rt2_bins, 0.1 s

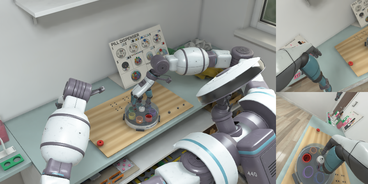R 678 -46 94, 0 -2 -100, 26 96 -2, 24, tips 22 27 153, 22 89 155, 9 54 92. L 613 383 288, 0 0 -100, -100 0 0, 119, tips 22 14 152, 30 -130 154, 6 -130 154. Base. Camera -297 808 1147, 61 -52 -59, -65 -76 0

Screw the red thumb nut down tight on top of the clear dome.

0 127 129 130 131 128 128 203 128 128 128 128 128 128 128 128 128 128 128 128 128 128 128 0 128 128 128 128 128 128 128 128 128 128 128 128
